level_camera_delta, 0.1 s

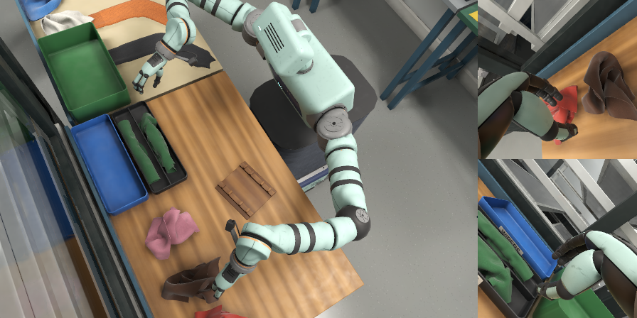R -204 976 668, -25 94 -23, -70 -34 -63, 42, tips 13 12 105, 18 67 105, 4 66 106. L 50 997 98, 9 100 1, 63 -6 77, 41, tips 13 -12 104, 18 -66 105, 3 -66 105. Base. Camera 1938, 8 91 40, 100 -8 0

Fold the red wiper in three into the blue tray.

R500500500500500500499t500501500i500500500m500499500 L505503499494513496501t500500500i500500500 B500500500
